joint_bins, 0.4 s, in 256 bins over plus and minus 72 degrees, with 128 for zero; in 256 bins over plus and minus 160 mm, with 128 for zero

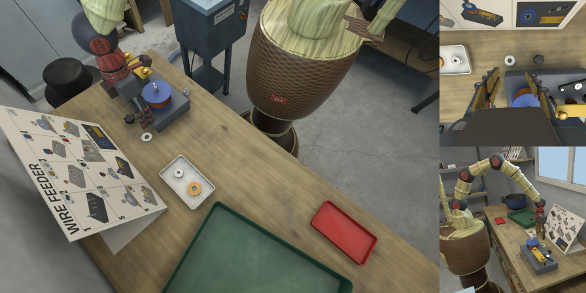R joints 39 27 35 81 0 36 -20, 507 -383 880, 1 -1 -100, -32 -95 1, 64. Torso joints 268. Camera 748 3 1438, -40 -17 -90, -43 90 2

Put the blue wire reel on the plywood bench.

138 108 130 145 128 129 118 214 128
